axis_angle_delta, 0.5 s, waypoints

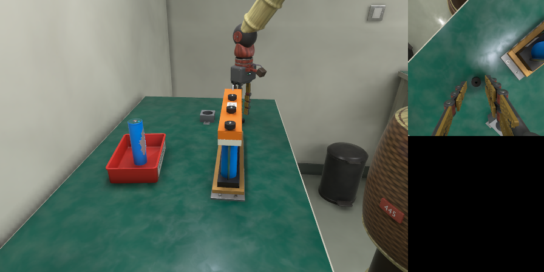R 369 -553 48, -1 0 -100, 85 52 -1, 44. Base. Camera 725 379 444, -19 -87 -45, -98 22 -1

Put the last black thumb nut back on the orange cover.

position: 0.0 0.0 -2.3; rotation: -0.79 -0.49 -0.38 0.3; gripper: 4.1
base: 0.0 0.0 0.0
